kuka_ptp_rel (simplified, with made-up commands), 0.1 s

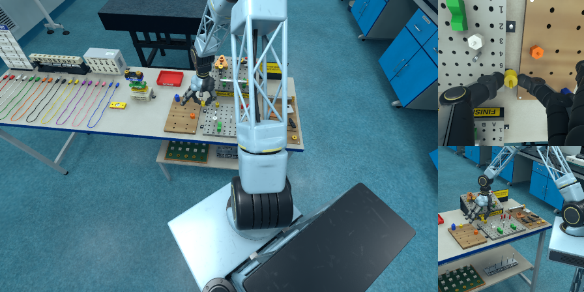R joints 30 38 16 108 -12 33 -58, 674 -182 118, 4 4 -100, 64 77 6, 17, tips 0 -22 175, 30 106 171, 0 18 177, -30 107 171. Torso joints 624. Camera -3 165 875, 44 -29 -85, -55 -83 0

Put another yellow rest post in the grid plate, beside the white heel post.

PTP_REL {A1 1.98, A2 0.35, A3 -0.14, A4 0.55, A5 -0.45, A6 -0.81, A7 -1.95}
GRIP(2.1)
